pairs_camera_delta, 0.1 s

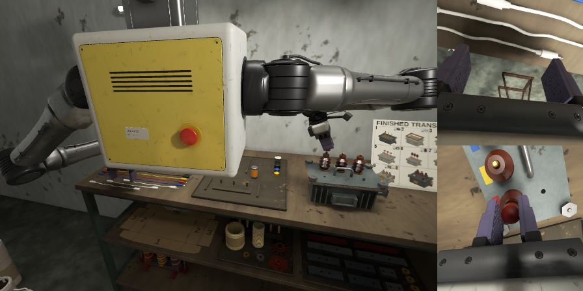R 440 -2 882, 42 89 16, -43 35 -83, 23. L -443 147 1022, 4 92 38, 97 5 -22, 94. Base. Camera 573, -4 -92 -38

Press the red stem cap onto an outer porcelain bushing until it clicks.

R: position x=+0 y=+5 z=+2 rotation rx=+0.4 ry=+0.1 rz=-0.3 grip=-22 | L: position x=+0 y=+0 z=+0 | base forward=+0 left=+0 turn_left=+0.0
